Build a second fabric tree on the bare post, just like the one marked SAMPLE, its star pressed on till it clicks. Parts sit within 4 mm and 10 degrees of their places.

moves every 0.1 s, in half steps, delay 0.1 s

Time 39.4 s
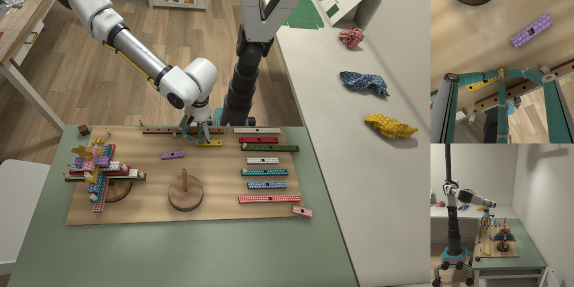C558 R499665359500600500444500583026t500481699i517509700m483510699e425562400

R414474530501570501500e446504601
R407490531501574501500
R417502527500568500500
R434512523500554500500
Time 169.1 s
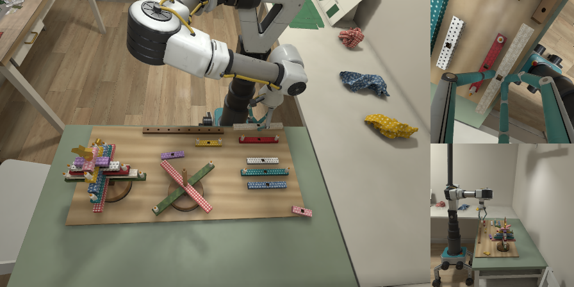C558 R557659373500600500491500600011t500480698i505507696m497507696e473563360

R423382427500476500500
R413390417500474500500i482475487m518471485
R406398412500472500500
R402404408499472501500i484474488m517470486
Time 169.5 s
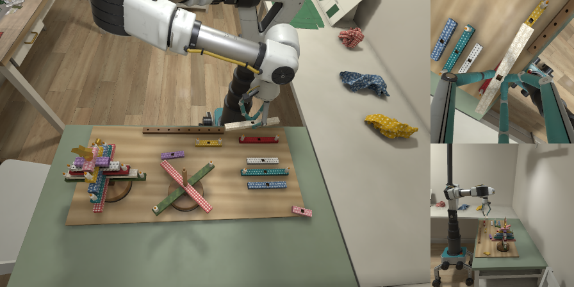C558 R543641360501600500478501597011t500480698i505507696m497507696e456557370

R399412405499470501500
R397420402499470501500t500536485i485474488m516470486
R394426399499468501500i486474489m515469486
R393432398499468501500m514469487
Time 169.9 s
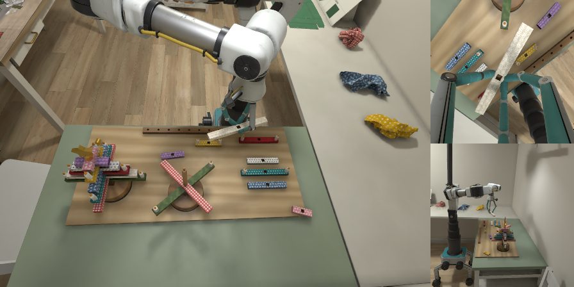C558 R527628344501600500461501592011t500479698i505506696m497506696e444556379

R390438397499466501500
R387446395497466500500i488475490m512469487
R386456393497466500500
R388472396496468501500i489474489m512470487
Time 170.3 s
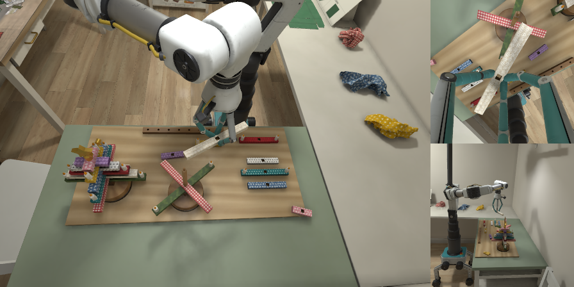C558 R508619326502600499445502583011t500478698i505505696m497505696e439556383

R398488404497470503500e496508504
R418508423497474503500t500538485i490473490m511471488e497508503
R443524447497482503500
R469526469
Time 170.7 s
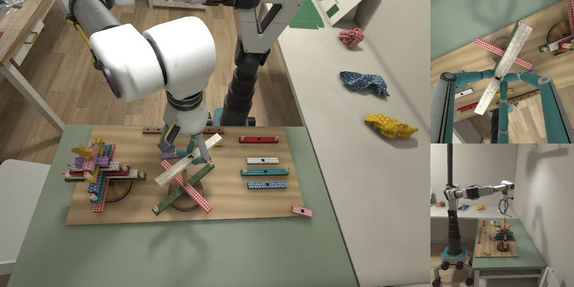C558 R493619312502600499433502574011t500478698i505505696m497505696e439558384

R486518488499496501500
hold
R501500501
hold
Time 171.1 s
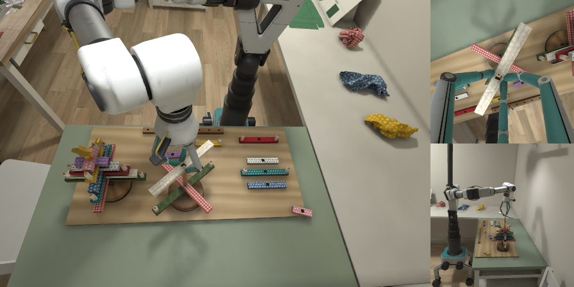C558 R491622310502600499432502573011t500478698i506505696m497505696e439559383

hold
R503498503
hold
R503506506497504503500t500539484
R504514507496508504500
R504522507
R503522506
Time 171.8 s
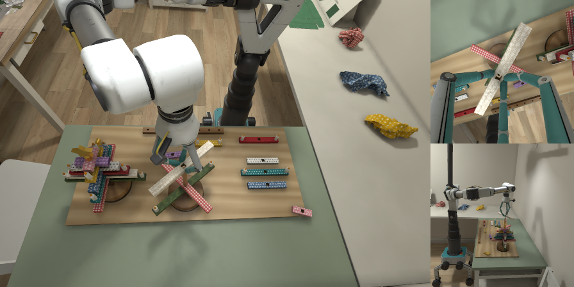C558 R491624311500600497433502574011t500478698i506505696m497505696e438559384

R501516504
hold
hold
R503498503
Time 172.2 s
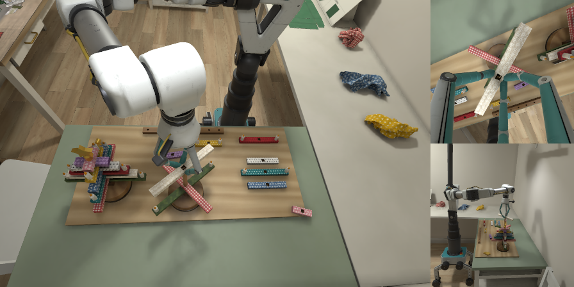C558 R491626311500600497434502575011t500478698i506505696m497505696e438560384

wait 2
R503498503
R504498502
R504502502
R504506502
R503506503
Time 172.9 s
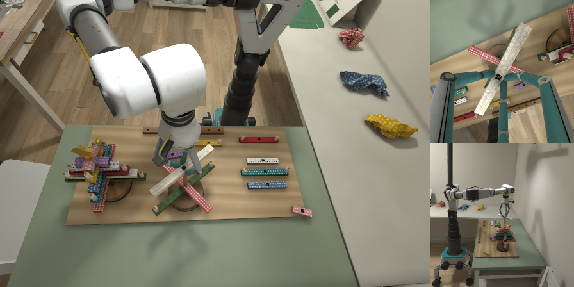C558 R492627311500600497434502575011t500478698i506505696m497505696e438560384

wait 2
R503498503
hold
Rt500540483i490473490m510471489
R503500503
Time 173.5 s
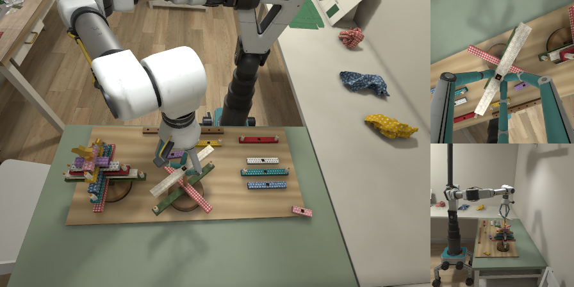C558 R492628311500600497434502575011t500478698i506505696m497505696e438561384

R503512503
R501530501
R501552501
R501570501
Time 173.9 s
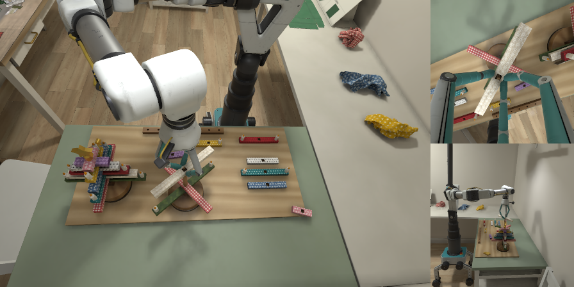C558 R492631311500600497434502575011t500478698i506505696m497505697e438562384

R503580503
R501584504
R501580504e497530497
R500574503e497524500
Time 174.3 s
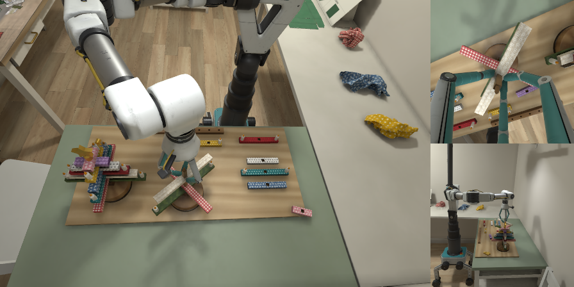C558 R492644311500600497434502575011t500478698i506505696m497505697e437568383

R501556501
R503540503
R503522503
hold
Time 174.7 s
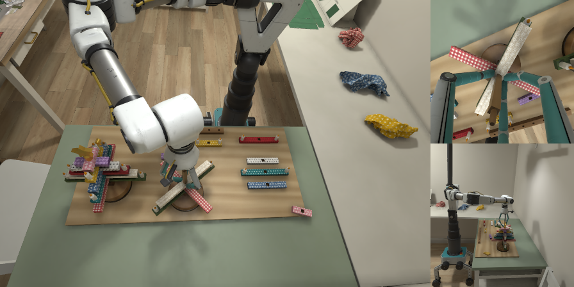C558 R492654311500600497434502575011t500478698i506505696m497505697e437570383

hold
hold
hold
hold
Rt500523492i492488495m507486495
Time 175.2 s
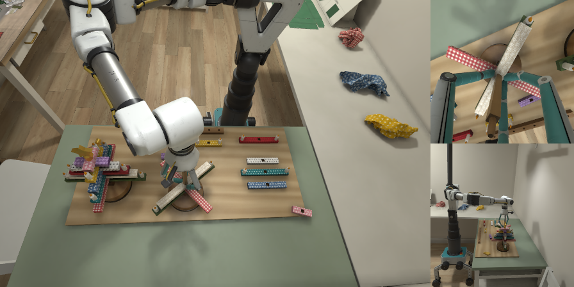C558 R492655311500600497434502575011t500478698i506505696m497505697e437570383

Rt500502500i499499500m501498500
Rt500499500i501500500m499500500
Rt500499500i502500500m499500500
Rt500499499m498500499
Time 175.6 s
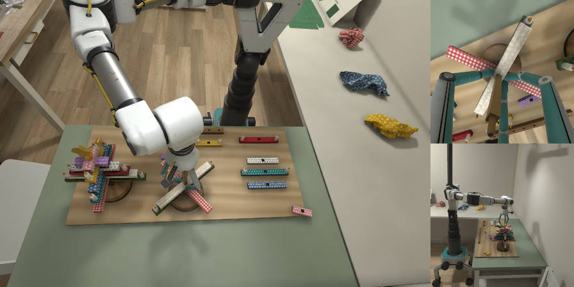C558 R492654311500600497434502575016t500475699i507507697m496507697e437570383

Ri502500500m498500500
Rt500494500i512505501m487505501
Rt500492501i517508502m480508502
Rt500494501i512506502m484506502
